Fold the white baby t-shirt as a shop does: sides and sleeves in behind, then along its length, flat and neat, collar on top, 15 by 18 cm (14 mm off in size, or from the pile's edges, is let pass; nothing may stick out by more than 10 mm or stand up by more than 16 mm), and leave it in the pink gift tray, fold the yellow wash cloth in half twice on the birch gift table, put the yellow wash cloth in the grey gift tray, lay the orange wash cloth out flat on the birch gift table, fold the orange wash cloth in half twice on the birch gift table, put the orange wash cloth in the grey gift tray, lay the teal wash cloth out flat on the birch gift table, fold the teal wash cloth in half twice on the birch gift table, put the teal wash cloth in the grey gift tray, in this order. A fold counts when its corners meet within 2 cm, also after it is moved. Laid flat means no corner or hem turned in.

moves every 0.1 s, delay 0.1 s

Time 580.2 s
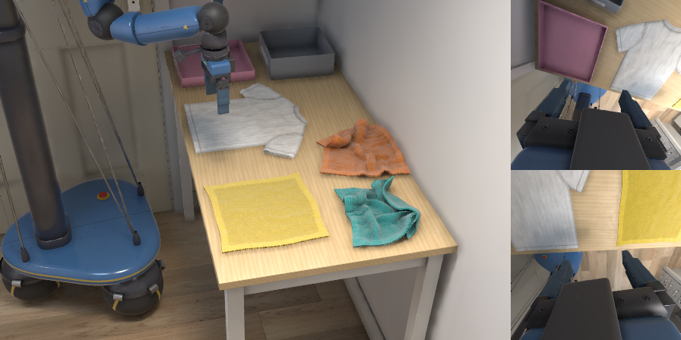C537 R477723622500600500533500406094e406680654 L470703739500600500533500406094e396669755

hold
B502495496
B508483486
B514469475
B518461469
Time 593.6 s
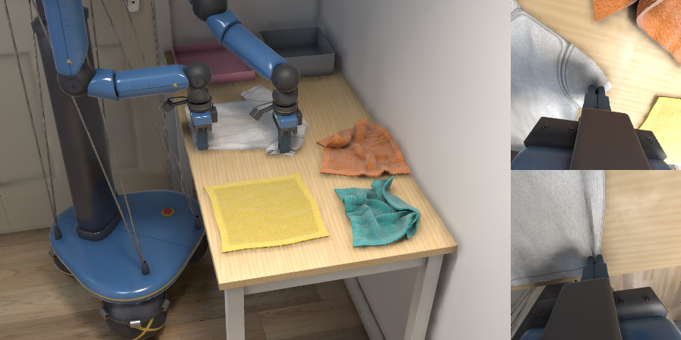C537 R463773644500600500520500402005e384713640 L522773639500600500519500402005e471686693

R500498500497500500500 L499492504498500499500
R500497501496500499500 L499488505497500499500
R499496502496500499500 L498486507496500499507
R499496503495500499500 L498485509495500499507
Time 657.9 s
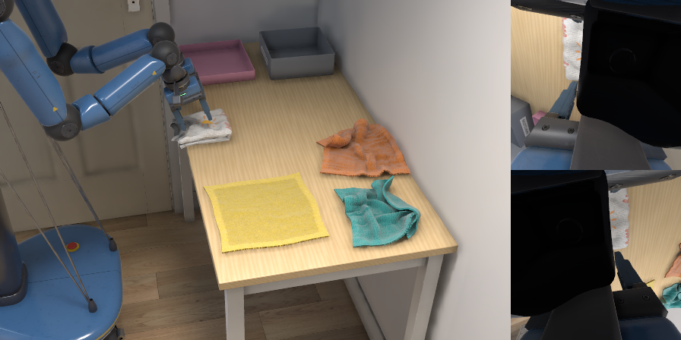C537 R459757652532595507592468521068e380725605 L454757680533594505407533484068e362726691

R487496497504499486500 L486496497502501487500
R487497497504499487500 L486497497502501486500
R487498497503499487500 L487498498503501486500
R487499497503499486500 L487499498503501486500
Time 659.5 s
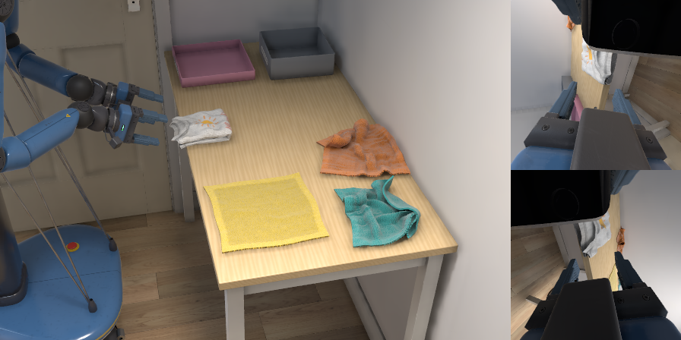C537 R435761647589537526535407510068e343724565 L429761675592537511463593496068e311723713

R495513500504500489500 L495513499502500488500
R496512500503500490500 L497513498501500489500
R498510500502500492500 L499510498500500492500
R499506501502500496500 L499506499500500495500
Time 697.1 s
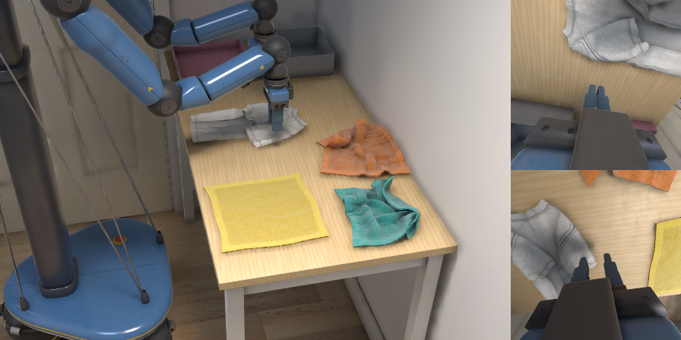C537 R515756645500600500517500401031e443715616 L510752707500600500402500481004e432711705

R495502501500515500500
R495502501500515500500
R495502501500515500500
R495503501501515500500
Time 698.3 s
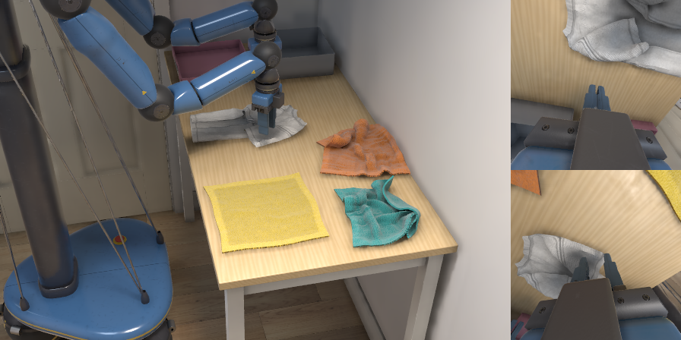C537 R509761647500600500448500415031e438718615 L510752707500600500402500481004e432711705

R498506503500515500500
R498507503500515500500
R498507503500515500500
R498508503500514500500
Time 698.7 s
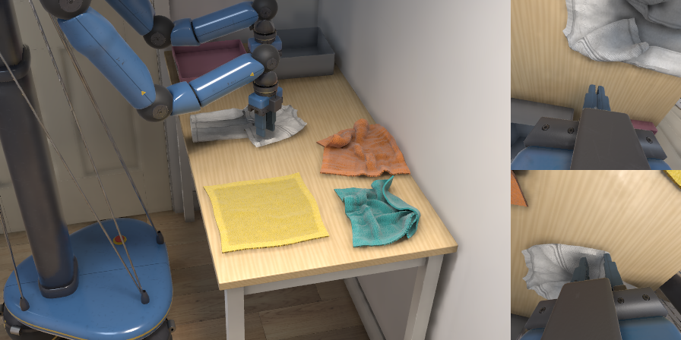C537 R508763648500600500432500427031e437718616 L510752707500600500402500481004e432711705

R499509503500512500500
R499510502500509500500
R499509502500506500500
R499506501500503500500
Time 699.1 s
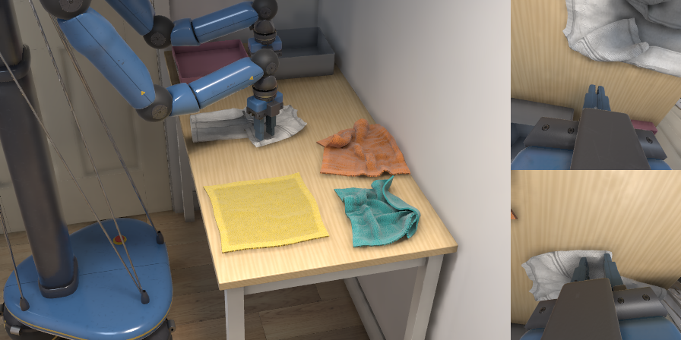C537 R508768649500600500420500440031e436719616 L510752707500600500402500481004e432711705

hold
hold
hold
R500501500
R500503500
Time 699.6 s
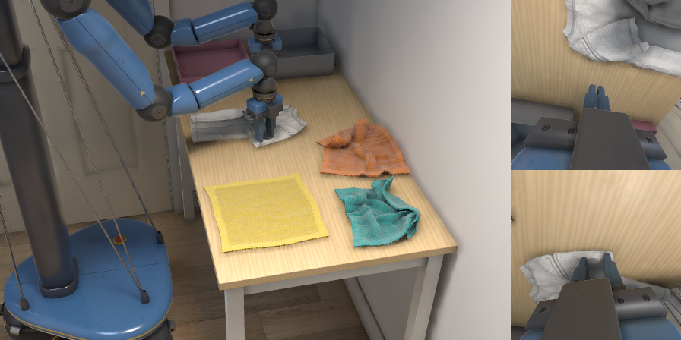C537 R508769650500600500420500441031e436719616 L510752707500600500402500481004e432711705

R500505500
R500507501
R499507501
R499507501
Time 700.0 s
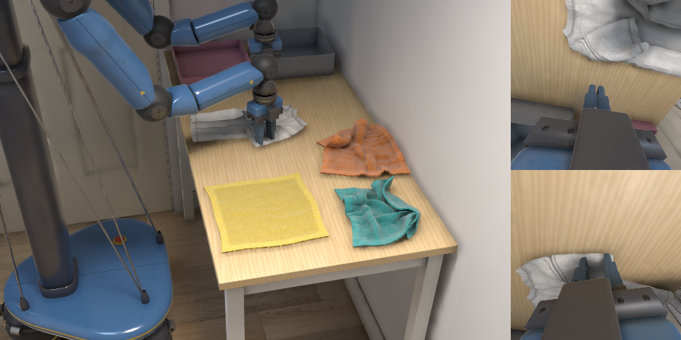C537 R508771650500600500420500441031e436719616 L510752707500600500402500481004e432711705

R500505500
R500504500
hold
hold
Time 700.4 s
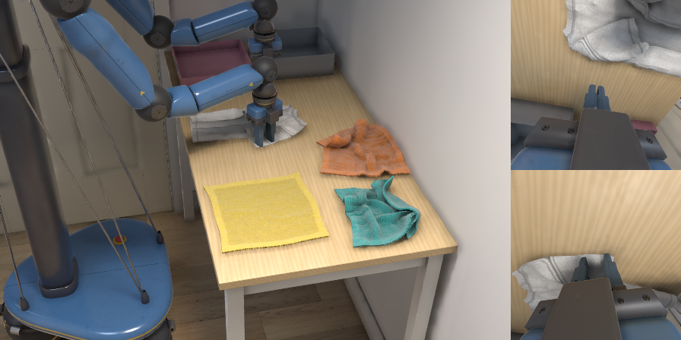C537 R508773650500600500420500441031e436719616 L510752707500600500402500481004e432711705

hold
R500502500500501500497
R500502500500501500496
R500502500500500500508
R500502500500500500497
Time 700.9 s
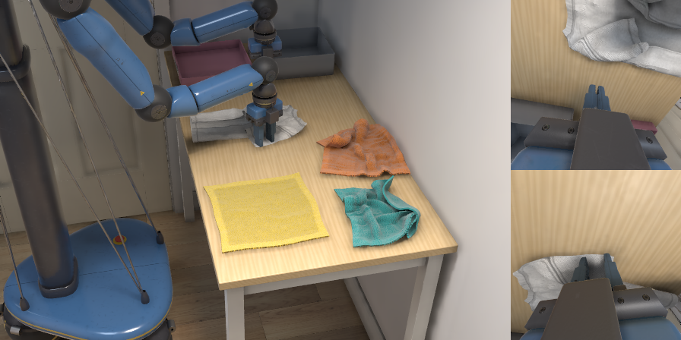C537 R508773650500600500419500441027e436719616 L510752707500600500402500481004e431711705

hold
hold
hold
hold
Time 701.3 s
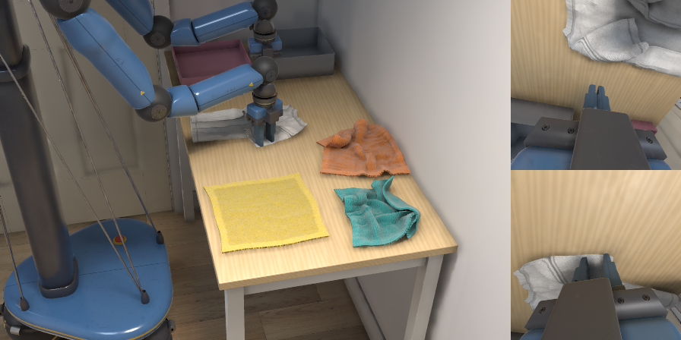C537 R508773650500600500419500441029e436719616 L510752707500600500402500481004e431711705

R499502499500500500497
hold
R499502500500499500497
hold
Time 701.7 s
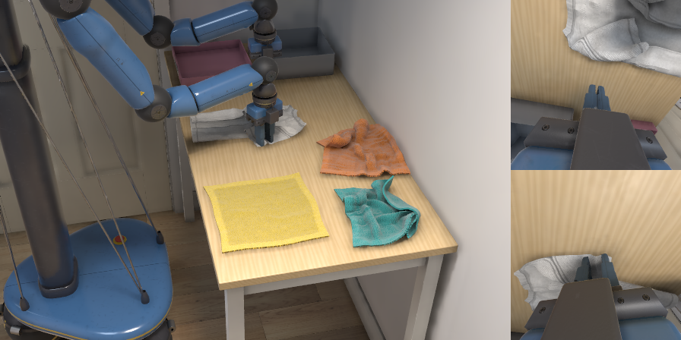C537 R508773650500600500419500441023e436719616 L510752707500600500402500480004e432711705

R499502500500500500497
hold
R500502499500500500497
hold
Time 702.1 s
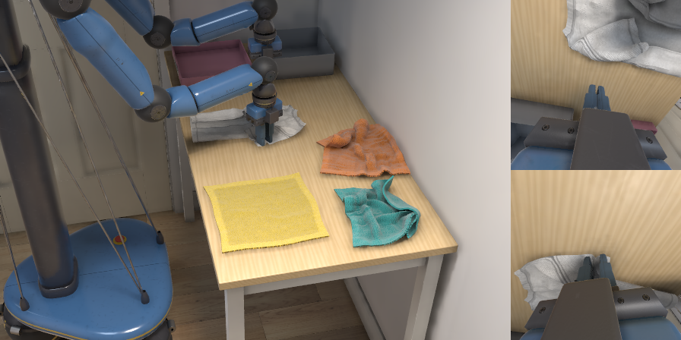C537 R508773650500600500419500441017e436719616 L510752707500600500402500481004e432711705

R500502500500500500497
hold
R499502500500500500497
hold
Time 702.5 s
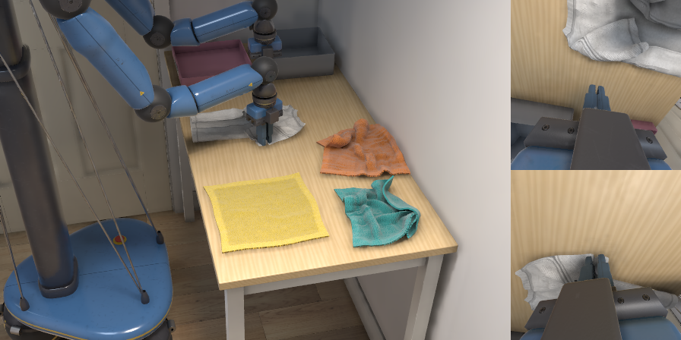C537 R508773650501600500419501441011e436719616 L510752707500600500402500481004e432711705

R499502500500500501497
hold
hold
hold
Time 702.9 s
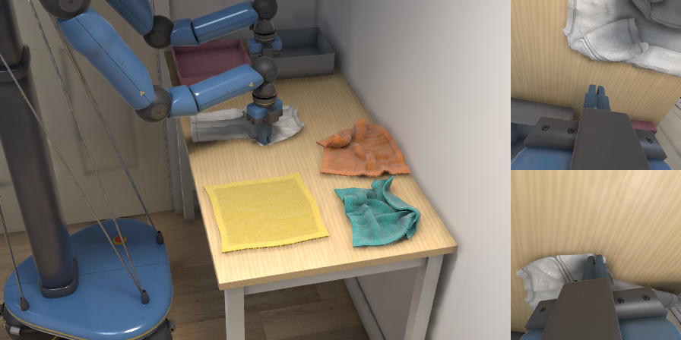C537 R508773650500600500419500441004e436719616 L510752707500600500402500481004e432711705

hold
R500502499500500500508
R500500499500499500507
R502497498499497500500
R504492496499494500500
R505487495500490500500
R507485495500488500500
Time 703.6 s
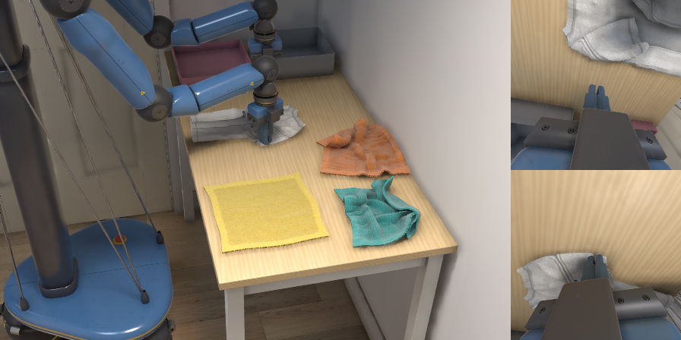C537 R509772649500600500422500437004e437719616 L510752707500600500402500480004e432711705

R508485494500487500500
R509487494501487500500
R509491494502487500500
R509493494502486500500
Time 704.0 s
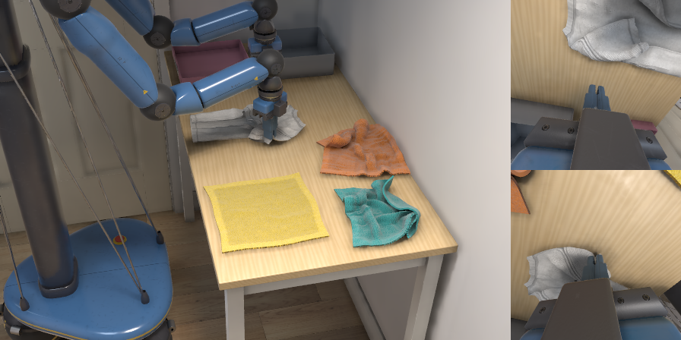C537 R512765647500600501436501423004e439717615 L510752707500600500402500481004e432711705

R510494494503486500500
R510495495504486499500
R509496494504486499500
R509496494503486500500
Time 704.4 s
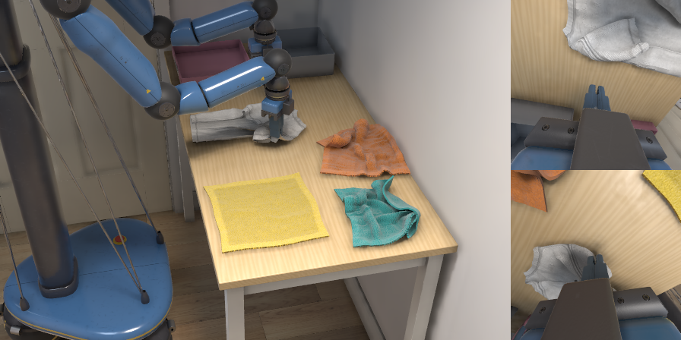C537 R517763644500600506456506410004e443716613 L510752707500600500402500481004e432711705

R510496495503486500500
R510497495503487500500
R508498495503488500500
R507499496503490499500
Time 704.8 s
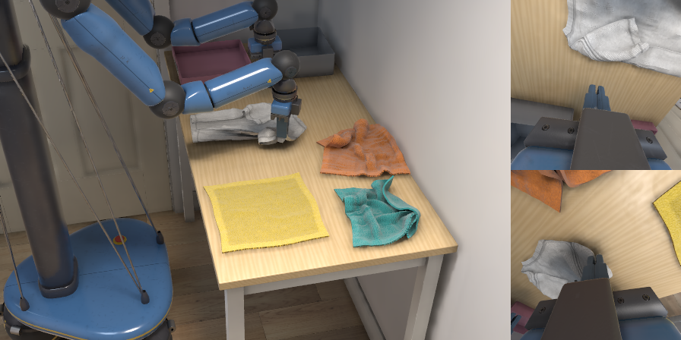C537 R521762642498599510473509404004e446714613 L510752707500600500402500481004e432711705

R505499498502493499500
R503499499501496500500
R502500499501498500500
R500500499
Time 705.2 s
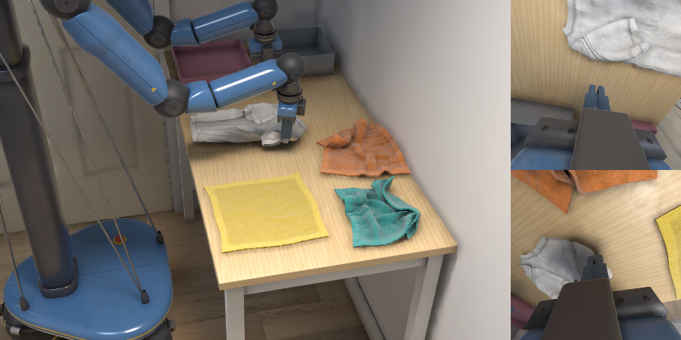C537 R523761641497599513484513402004e448713612 L510752707500600500402500481004e432711705

hold
hold
hold
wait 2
L499500495
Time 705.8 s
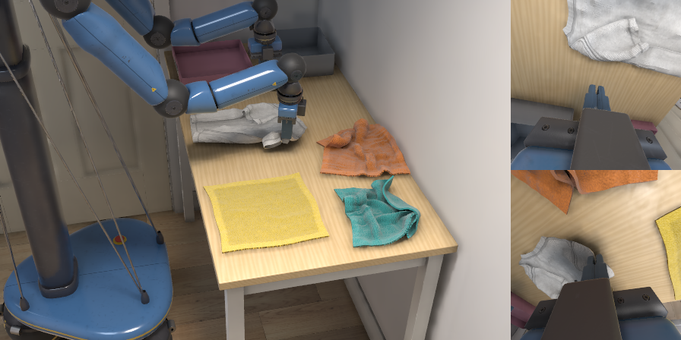C537 R523761640498599514485513402004e448713611 L510752707500600500402500481004e432711705

L497501489
L496502483
L495503478
L495504475
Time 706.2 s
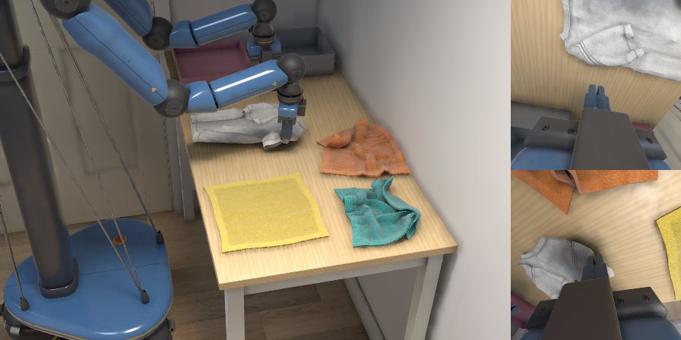C537 R523761640498599514484513402004e448713611 L509753703500600500402500481004e431712703

L496506474
L496509475
L497511477
L498511478
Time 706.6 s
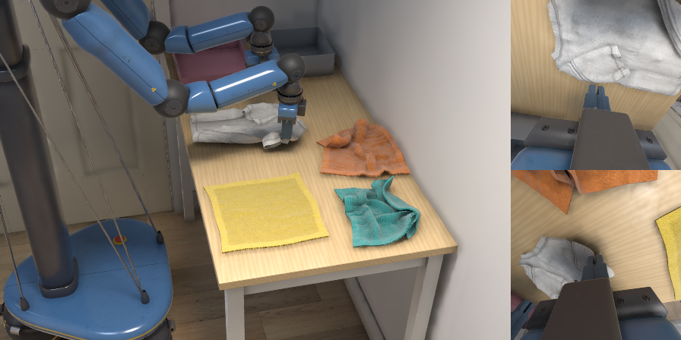C537 R523761640498599514484513402004e448713611 L507756692500600501402500480004e429713699

L499512478
L500516479
L500519481
L501520485
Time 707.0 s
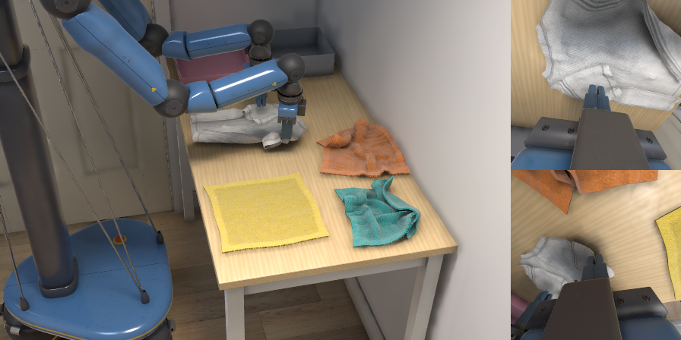C537 R523761640498599514484513402004e448713611 L506763681500600501402500481004e428713694

L501518489499500500500
L501515494
L500511497
L502506497
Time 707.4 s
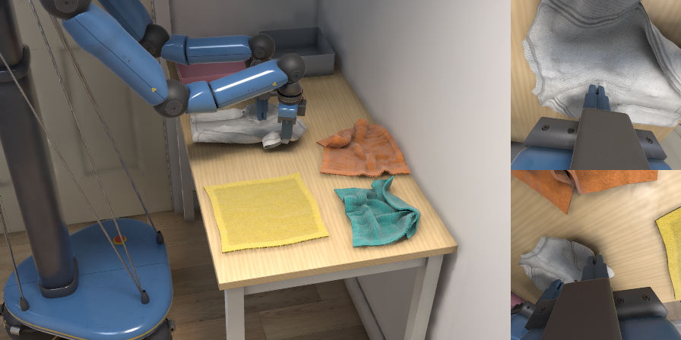C537 R523761640498599514484513402004e448713611 L506771677500600500402500480004e428713693

L506501495
L510499493
L512499491
L513500490
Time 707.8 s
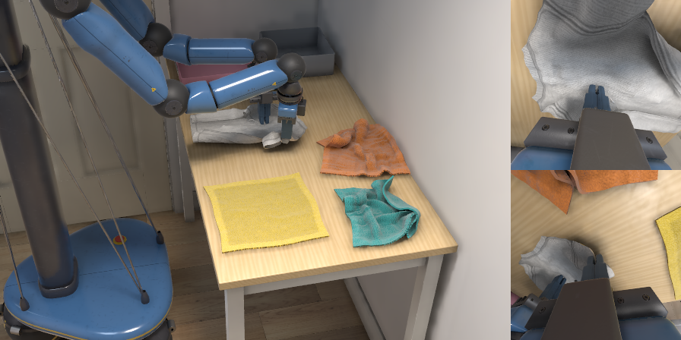C537 R523761640498599514484513402004e448713611 L509772675500600500402500480004e431711692

L513499491
L512499491
L511500492
L509500493
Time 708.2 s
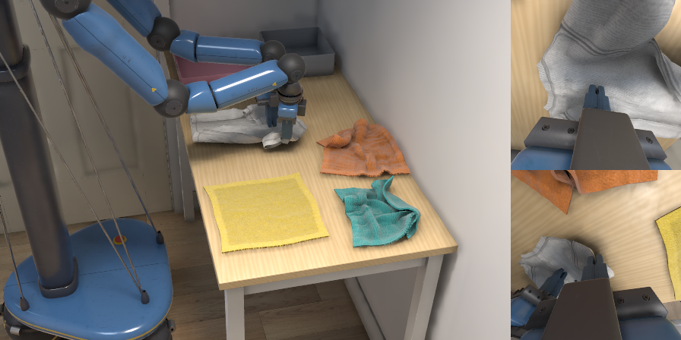C537 R523761640498599514484513402004e448713611 L515772671500600500402500481004e437705689

L507499494
L505499496
L504498498
L503493498
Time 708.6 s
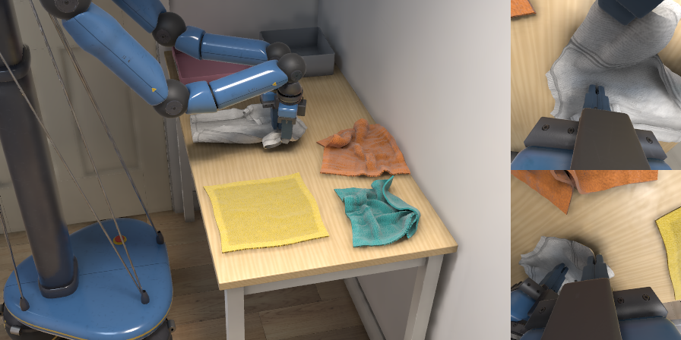C537 R523761640498599514484513402004e448713611 L518772668500600500402500480004e441701688

L502488498
L501486499
L500486500
L500488502
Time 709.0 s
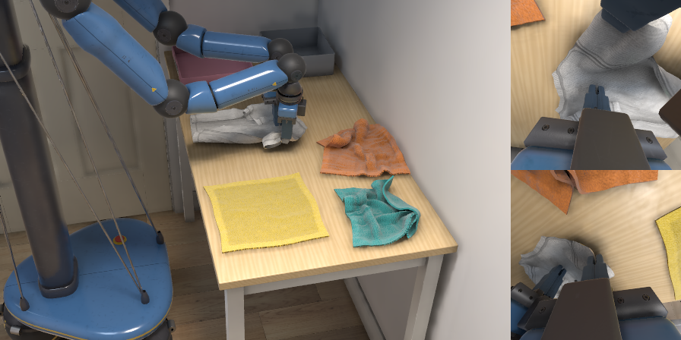C537 R523761640498599514484513402004e448713611 L519767667500600500402500480004e442700687

L499490503
L498490505
L498490506
L498491507
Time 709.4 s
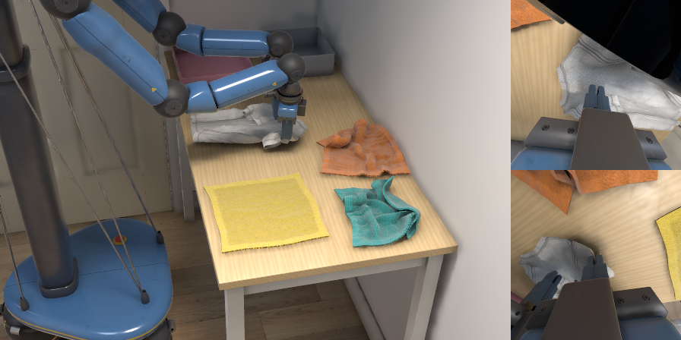C537 R523761640498599514484513402004e448713611 L519763669500600500402500481004e441701688

L497491509
L496491511
L497492512
L496493513
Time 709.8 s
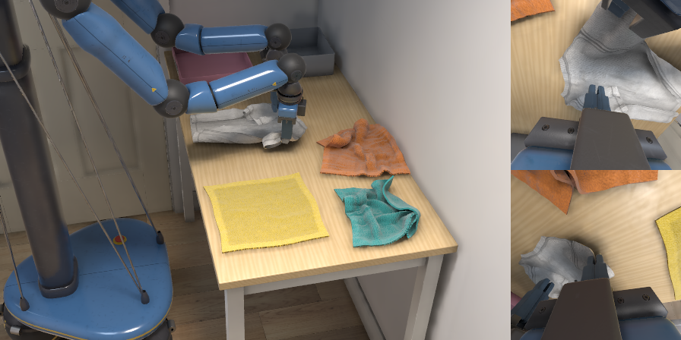C537 R523761640498599514484513402004e448713611 L517759673500600500402500480004e439703690

L495494514
L495495515
L495495514
L496497511
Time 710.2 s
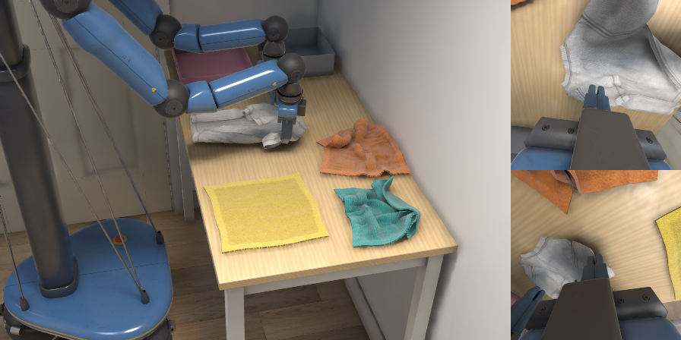C537 R523761640498599514484513402004e448713611 L516756679500600500402500480004e437706693

L497498508
hold
hold
L500500500
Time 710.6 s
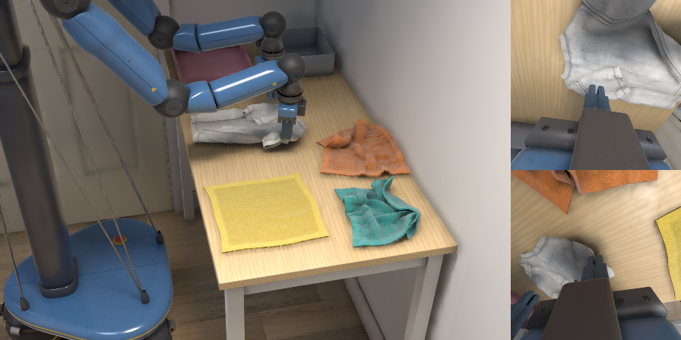C537 R523761640498599514484513402004e448713611 L515755682500600500402500480004e436707695

hold
L499499500500500500538
L497499500500502500500
L494500500500505500500
L491500501500508500500
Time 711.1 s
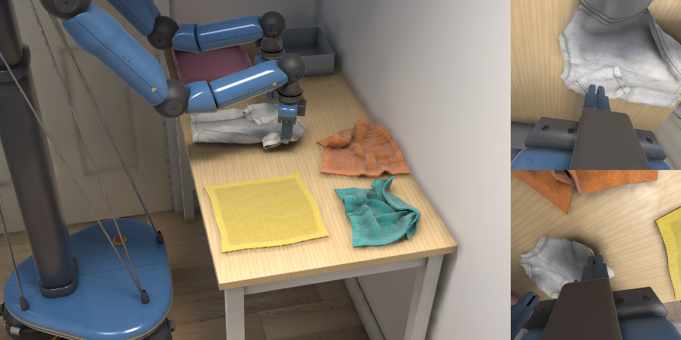C537 R523761640498599514484513402004e448713611 L514755682500600500402500483004e436707695

L489500501500510500500
L487500501500512500500
L486500501500514500500
L487500501500514500500
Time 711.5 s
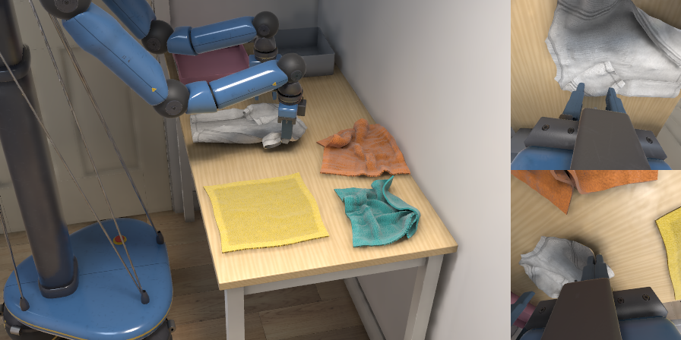C537 R523761640498599514484513402004e448713611 L508755683500600500400500502042e430712695

L488500501500513500500
L489500500500513500500
L489501500500514500500
L490500500500514500500
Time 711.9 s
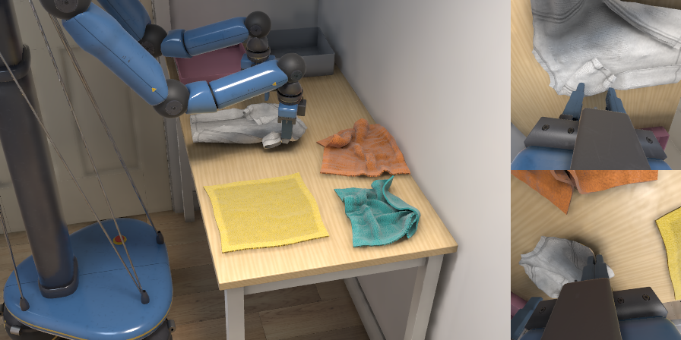C537 R523761640498599514484513402004e448713611 L504755683500600500402500520042e427714696

L491500501501514500500
L492500501501514500500
L492501500500513501500
L493501500500513501500
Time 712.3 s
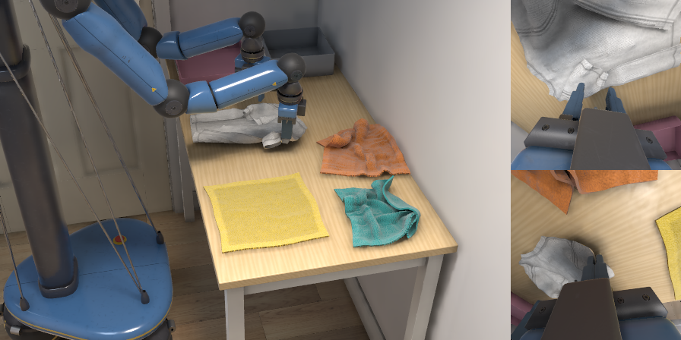C537 R523761640498599514484513402004e448713611 L499755683500600500410500543042e423716696

L494501500500514500500
L495501499500513500500
L496503499500512500500
L497510499500509500500
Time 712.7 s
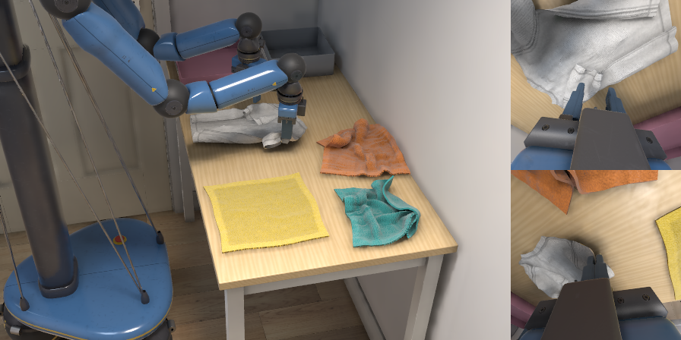C537 R523761640498599514484513402004e448713611 L497756683500600500418500558042e421717696

L497517499500507500500
L497521500500506500500
L498521500500505500500
L499518500500504500500
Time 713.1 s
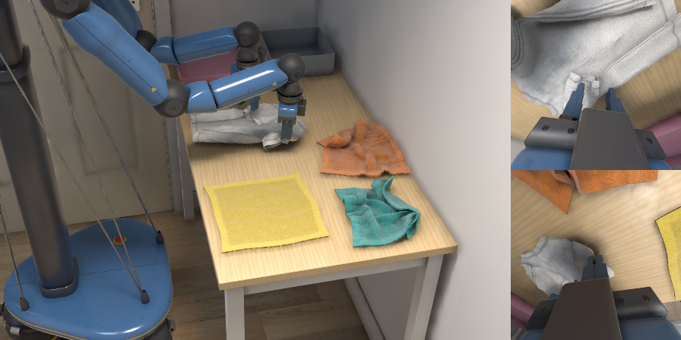C537 R523761640498599514484513402004e448713611 L496764683500600500425500567042e419719696

L499513500500503500500
L499506500
hold
L500500500
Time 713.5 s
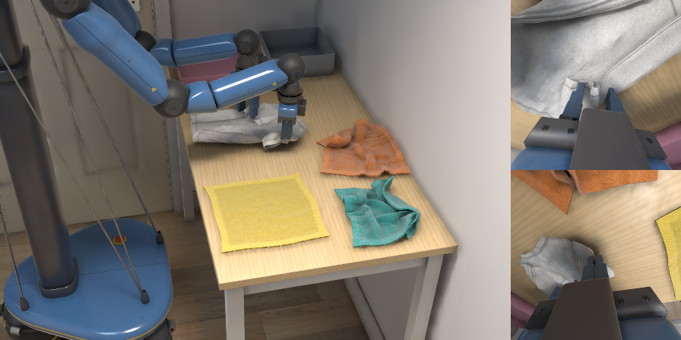C537 R523761640498599514484513402004e448713611 L496768683500600500428499569042e418719697

hold
L500500500500500499497
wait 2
L500499500500500500497
hold
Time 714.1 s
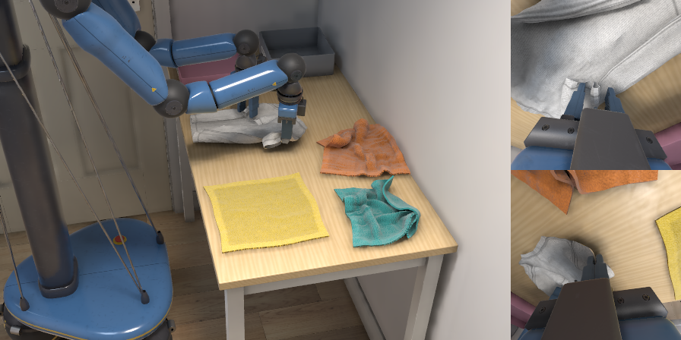C537 R523761640498599514484513402004e448713611 L496769683500600500428500569036e418719697

L500499500500500500497
hold
L500500500500500500497
hold
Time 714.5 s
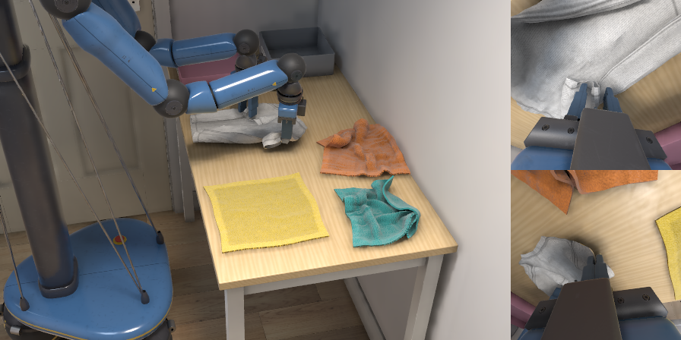C537 R523761640498599514484513402004e448713611 L496768683500600500428500569030e418719697

L500500500500500500497
hold
L499499500500500500497
hold
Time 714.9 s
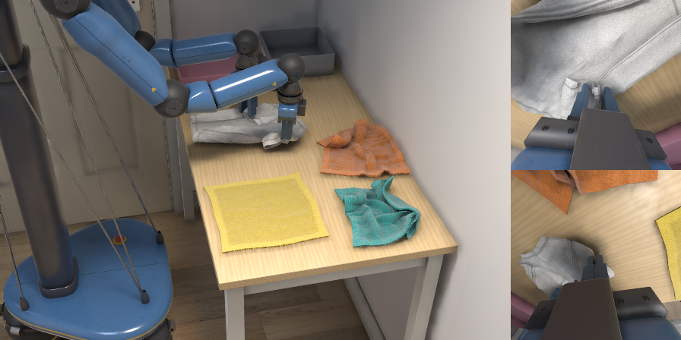C537 R523761640498599514484513402004e448713611 L496769683500600500428500569027e418719697

L500500500500500500497
hold
L500500500500500500497
hold
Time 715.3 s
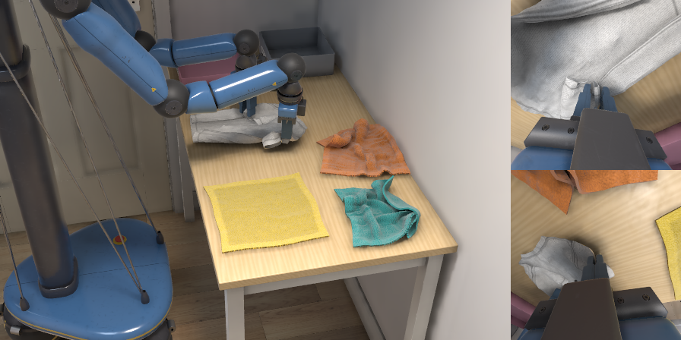C537 R523761640498599514484513402004e448713611 L496769683500600500428500569021e418719697

L499499500500500500497
hold
L500500500500500500497
hold
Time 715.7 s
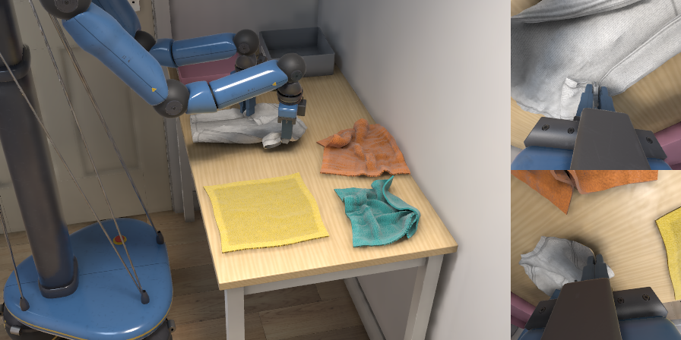C537 R523761640498599514484513402004e448713611 L496768683500600500428500569015e418719697

L500500500500500500497
hold
L500499499500500500497
hold
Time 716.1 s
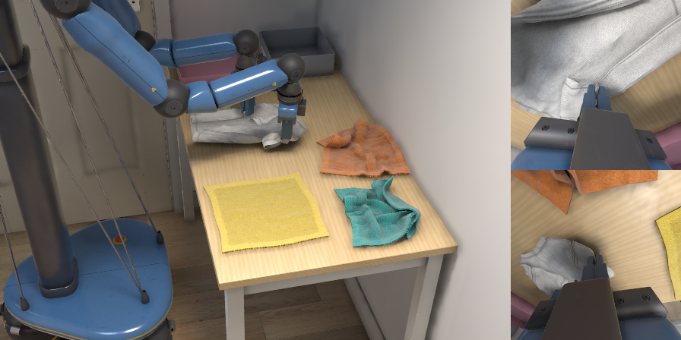C537 R523761640498599514484513402004e448713611 L496769683500600500428500569008e418719697

hold
hold
hold
L500498500499499498500
L501495500498497496500
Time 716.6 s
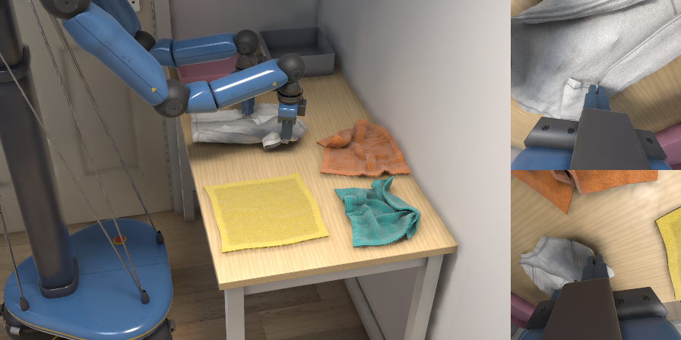C537 R523761640498599514484513402004e448713611 L496768683501600500427501569004e417720697

L502492500498495494500
L503490499497493492500
L504490498496492490500
L504490498496491490500
